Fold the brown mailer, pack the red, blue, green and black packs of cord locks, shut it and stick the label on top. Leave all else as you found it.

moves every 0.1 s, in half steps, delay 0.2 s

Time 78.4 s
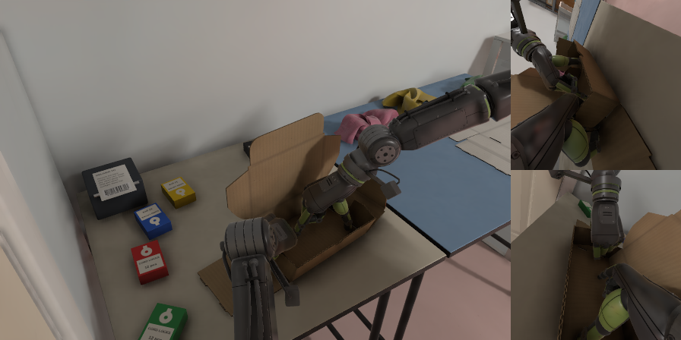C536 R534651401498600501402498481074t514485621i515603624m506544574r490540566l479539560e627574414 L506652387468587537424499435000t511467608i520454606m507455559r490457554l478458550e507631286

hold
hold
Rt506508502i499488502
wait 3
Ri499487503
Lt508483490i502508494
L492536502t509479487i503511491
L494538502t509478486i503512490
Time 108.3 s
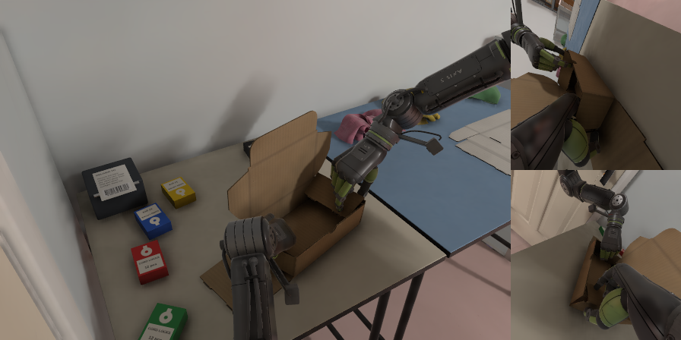C536 R551640411489599497418489444022t516521624i515573625m507544570r490541562l478540557e631551410 L505653387468588536424499435000t510467609i520455605m506454563r490457553l478458550e507632286

R493516504496500495500e493520504
R495516504497500497500
hold
hold
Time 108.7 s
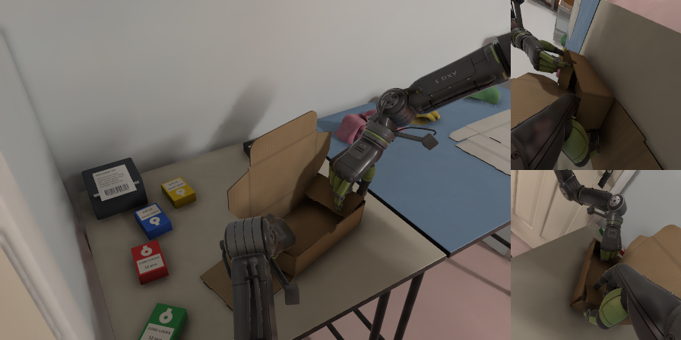C536 R551641411492599492418488444022t516521624i515573625m507544570r490541562l478540557e630554411 L505653387468588536424499435000t510467609i520455605m506454563r490457553l478458550e507632286

R494514502
R494514502500500500500
R497512503501496502500e509518510
R499512504499494509500e522530518
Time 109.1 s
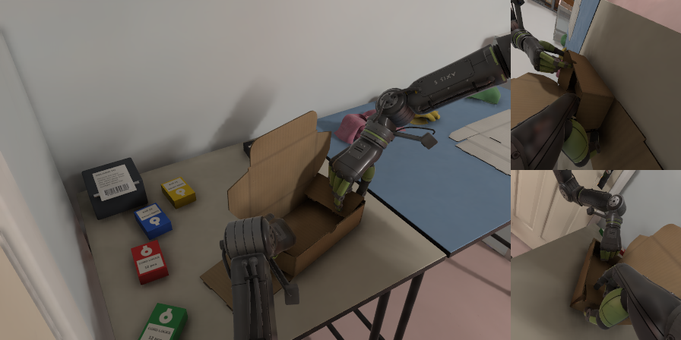C536 R551641412491599490418487443022t516521624i515573625m507544570r490541562l478540557e630555411 L505653387468588536424499435000t510467609i520455605m506454563r490457553l478458550e507632287

R499510504498492513500e530538522
R499506504496490516500e531538520
R501504504496490516500e531542520
R502504506496490516500t499503500i501494499
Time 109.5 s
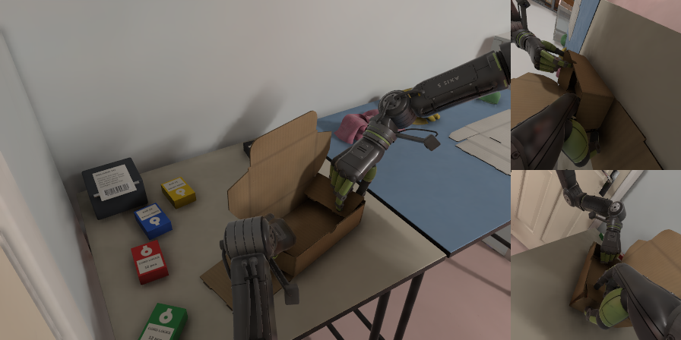C536 R551641412484598489423481439021t516523624i515574625m507544570r490541562l478540557e635560414 L505653387468588536424499435000t510467609i520455605m506454563r490457553l478458550e507632286

R500502506495492516500t499505500i501492499
R499500504495494516500i501491499
R501500504492494515500
R501502504490496514500t500505499i501492499
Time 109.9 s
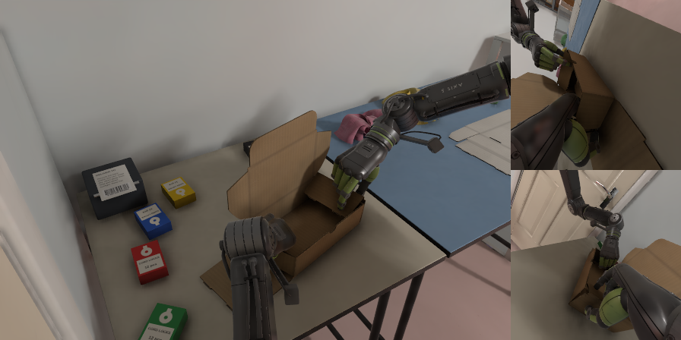C536 R551641412474595484430470435019t516524624i515573625m507544570r490541562l478540557e640568417 L505653387468588536424499435000t510467609i520454605m506454563r490457553l478458550e507631286

R500502506489498512500t500505499i501492499
R500502506489500512500t500505499
R499502504489500512500
R499502504489500512500
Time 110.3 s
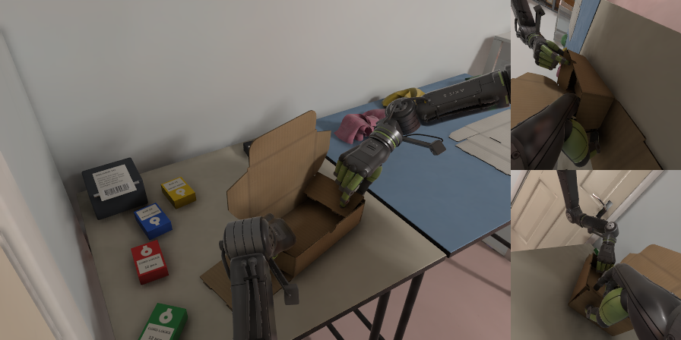C536 R552640413466591477435459436016t516526624i515571625m507544570r490541562l478540557e643573419 L505653387468588536424499435000t510467609i520454605m506454563r490457553l478458550e507631286

R499502504489500512500
R499502504492500509500
R496502501495500506500t500505499i501493498
R494502500497500503500
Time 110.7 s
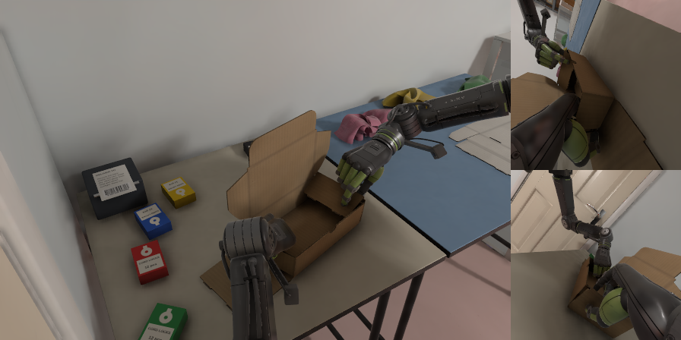C536 R552640413459586470439449439015t516527624i515570625m507544570r490541562l478540557e645579419 L505653387468588536424499435000t510467609i520454605m506454563r490457553l478458550e507631286

R493504498
R493504496
R491504497
R491504497
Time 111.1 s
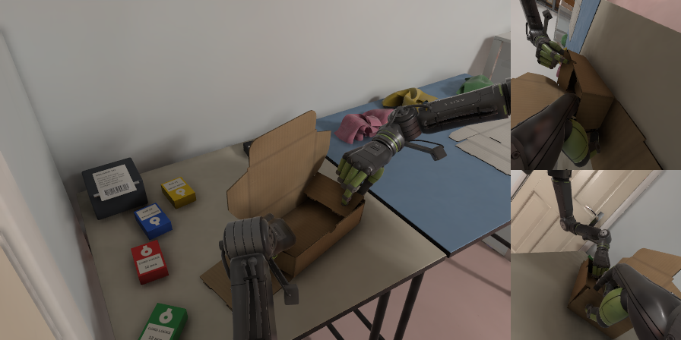C536 R552640413457585469440447440015t516526624i515569625m507544570r490541562l478540557e646581419 L505653387468588536424499435000t510467609i520455605m506454563r490457553l478458550e507631286

R490504495
Rt500507499i500496500
R490504495
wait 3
R490504495498500501500
R490504495497500503500
R493504496495500506500
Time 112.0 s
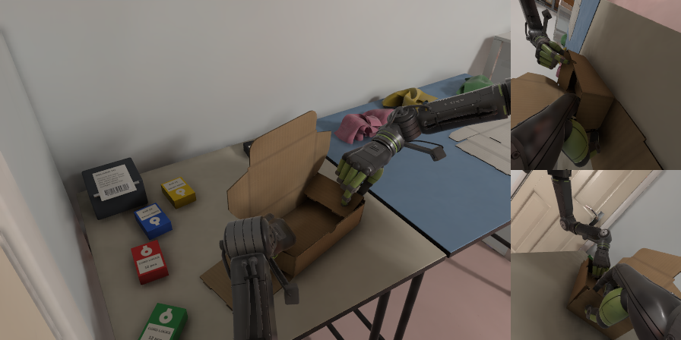C536 R552641413457585469440447440015t516525624i515567625m507544570r490541562l478540557e645581419 L505653387468588536424499435000t510467609i520455605m506454563r490457553l478458550e507631286

R493504496494500506500
R493504496492500507500
R491504497492500507500
R491504497492498509500
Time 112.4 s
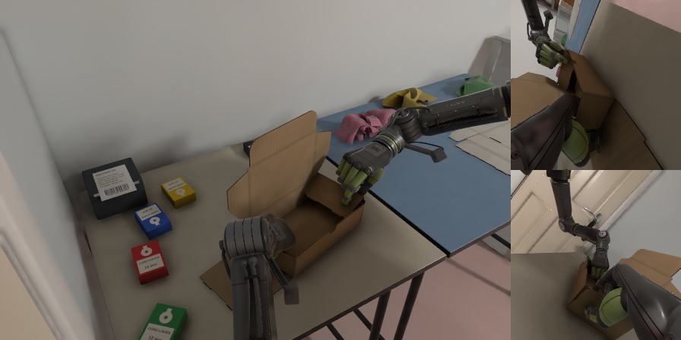C536 R552640413455583467441444441016t516525624i515567625m507544570r490541562l478540557e646583419 L505653387468588536424499435000t510467609i520455605m506454563r490457553l478458550e507631286

R493504496494498508500
R491504497494500508500t500508499
R490504495492500507500
R492504494492500507500
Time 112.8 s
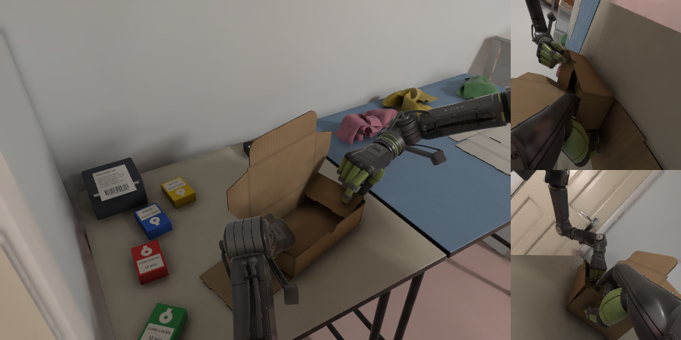C536 R552640413451579463445439444015t517525624i515567625m507544570r490541562l478540557e647586419 L505653387468588536424499435000t510467609i520455605m506454563r490457553l478458550e507631286

R490504495494500506500
hold
hold
hold
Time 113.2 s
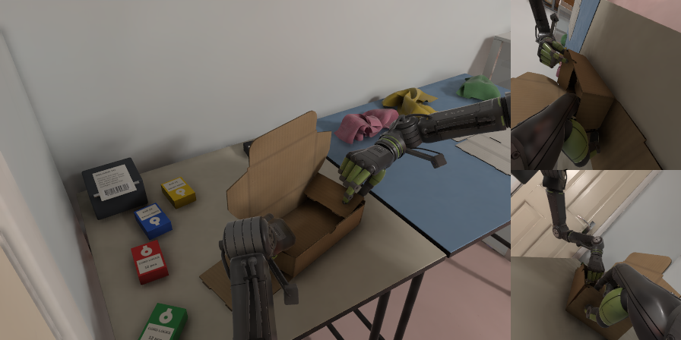C536 R552640413447575460447434447014t517526624i515567625m507544570r490541562l478540557e647589419 L505653387468588536424499435000t510467609i520455605m506454563r490457553l478458550e507631286

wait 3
R489506493500498500500
R489508493501498498500
R488508493503500497500
R488510493505500494500
R489510493505500494500
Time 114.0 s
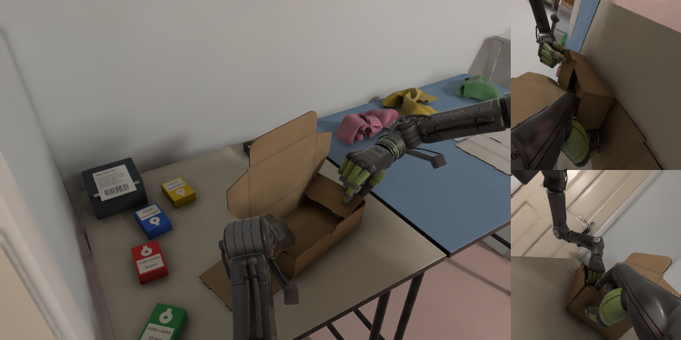C536 R552640413448575460447435446014t517526624i515567625m507544570r490541562l478540557e647588419 L505653387468588536424499435000t510467609i520455605m506454563r490457553l478458550e507631286

R489512493505500494500t499506499
R489514493
R488514493501500498500
R488516493501500498500
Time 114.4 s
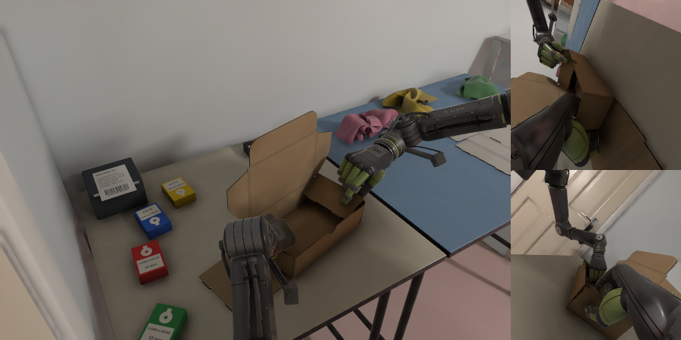C536 R552641413451579463444439444013t517527624i515567625m507544570r490541562l478540557e647586419 L505653387468588535424498435000t510467609i520455605m506454563r490457553l478458550e507631286

R488518493503498497500
R488518493
R489520493501500496500
R489520491t498503500i501495499
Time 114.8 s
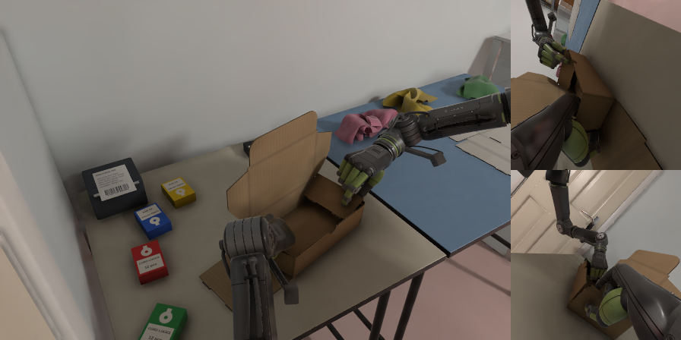C536 R552641413452580465444441443012t517528623i515568625m507544570r490541562l478540557e646586419 L505653387468588535424498435000t510467609i520455605m506454563r490457553l478458550e507631286

R489520491501500498500
hold
R489518493
hold
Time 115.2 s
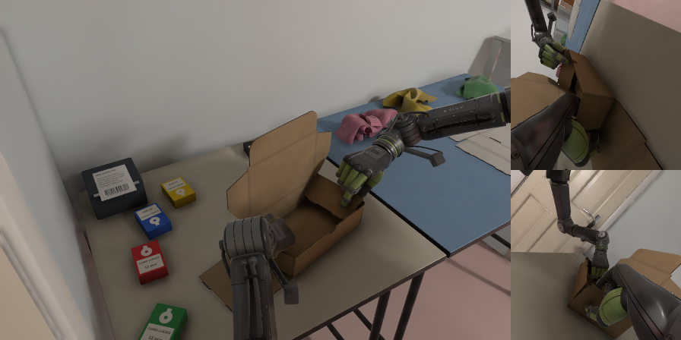C536 R552642413453581465442442442013t517528623i515568625m507544570r490541562l478540557e646585419 L505653387468588535424498435000t510467609i520455605m506454563r490457553l478458550e507631286

hold
L501536496
R492518494 L501532498
R493518496 L499524498
R495520497 L500518500
L498510501
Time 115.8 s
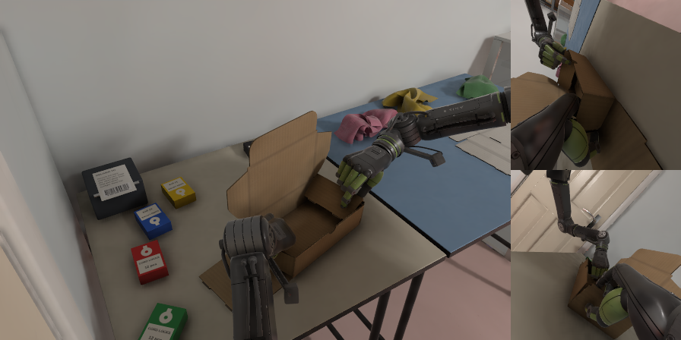C536 R552642413453581466442442442013t516527624i516568625m507544570r490541562l478540557e646585419 L505653387468588535424498435000t510467609i520455605m506454563r490457553l478458550e507631286

R496520499 L499504502
L499500502
L499498504
Rt499504499
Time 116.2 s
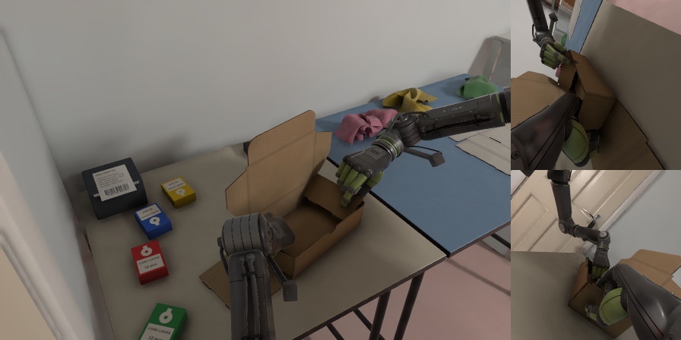C536 R552642413453581465443442442013t517528624i516569625m507544570r490541562l478540557e646585419 L505652387469589534424498435000t510467609i520454605m507454563r490457554l478458551e506631287

R497516497
R496516495
R494516494
R494516494
R493516492
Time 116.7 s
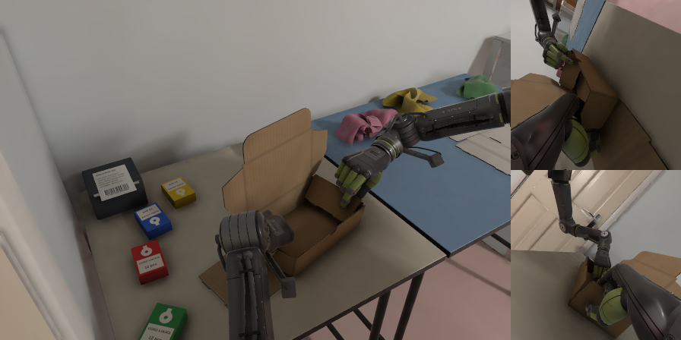C536 R551643413453581466443442442012t516529623i516567625m507545569r490541562l478540557e646586419 L505651388470589533424499435000t511467609i520454605m506454563r490457555l478458551e506630288

R491516490 L500504500
hold
R493516490
hold
hold
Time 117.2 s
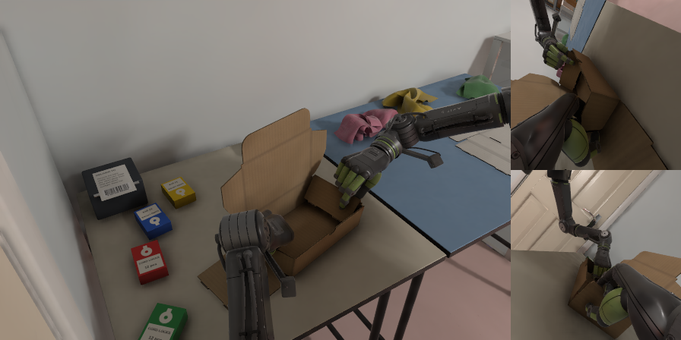C536 R550643413453581466443442442012t516529623i516567625m507544569r490541562l478540557e645586419 L505651388470590533424499435000t511467609i520454605m506454563r490457555l478458551e506630288

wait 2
R493516492503500495500
R493514492508500491500 L502506499
R493510492513502488500
R493508492518502484500 L502508499
R494506494522502483500
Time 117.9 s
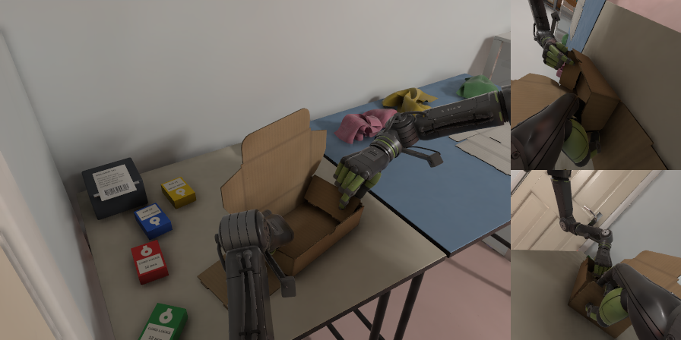C536 R550643413455583468441445441011t516529623i516567625m507544568r490541562l478540557e645584419 L505651388470590533424499434000t511467609i520454605m506454563r490457555l478458551e506630288

R494504494522504483500 L502510499
R494502494523504480500t499505499i500495499
R494502494525504480500t499507499i500494499m500500502r500500499l501500499
R494504494523504480500t500508498i501493498
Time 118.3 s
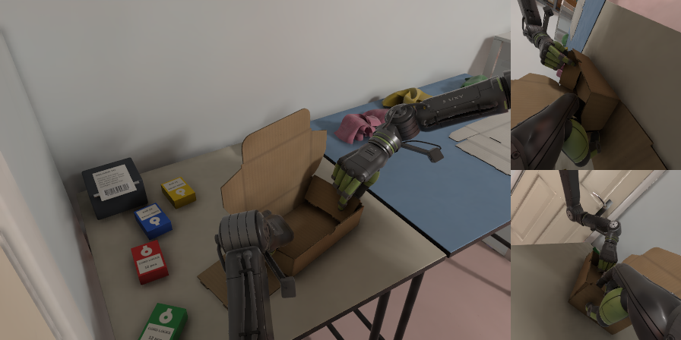C536 R550643413464591481434461436010t516529623i516566625m507543567r490541562l478540557e644575419 L505652388470589533424499434000t511467609i520454605m506454563r490457555l478458551e506630288

R496504495523504480500t500510497i501492498
R497504497521504481500t500512497i501492498m500501501r500501499l500500499e472460484
R497506497517504482500t500513496i501491498m500501500
R499506498514502485500t500514496i501491498e475478487
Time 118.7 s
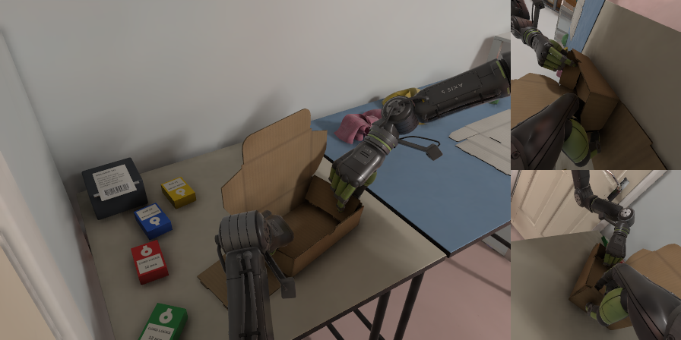C536 R550643412478597498428482433008t516530623i516563624m507543568r490541562l479540556e638563416 L505652388470589534424499434000t511467609i520454605m506454563r490457555l478458551e506630288

R500506500511502488500t501515496i501490498m500500499r500500499l500500499
R500506500508502491500
R501506502t501516495i502489497r500500499e496504499
R501508502t501517494i502488496r500500499e501512504
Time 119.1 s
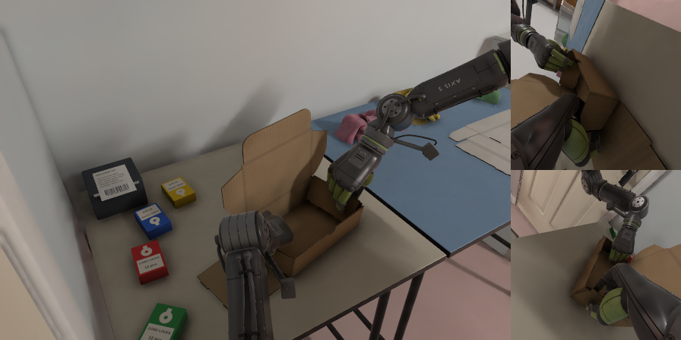C536 R550644412488599508426497433006t516531623i516562623m507544568r490541561l478540555e634558413 L505652388470589534424499435000t511467609i520454605m507454563r490457555l478458551e506630288

R502508501t501520493i502486496m500500499l500501499e506512505
R502508501
Rt502521493i502484495r500501499
R501508502t502521492i503483494m500501499l501500499
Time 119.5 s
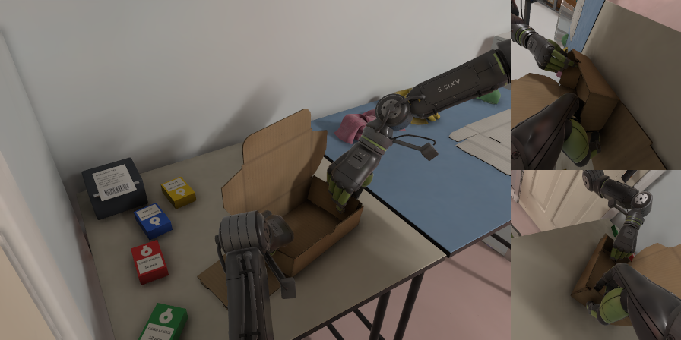C536 R550644412490599510426499433005t516533623i516561623m507544567r490541560l478540554e634558413 L505652388470589534424499435000t511467609i520454605m507454563r490457555l478458551e506631288

R501510502t502522491i503482493r500501498
Rt502523491m500501499
Rt502524490i503481492l500500499 Lt508477485
hold
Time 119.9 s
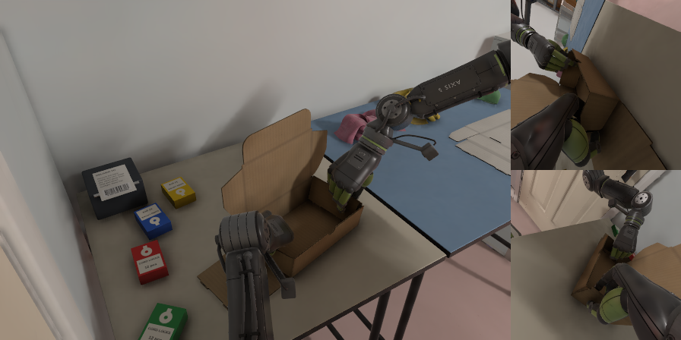C536 R550644413490599510426499433003t516534623i516560624m507544565r490542558l479541553e634559414 L505652388470589534424499435000t511467609i520454605m507454563r490457555l478458551e506631288

Rt503525489i504479491m500500499
hold
Rt503527488i503477490m500500498r499501499l500501499
hold
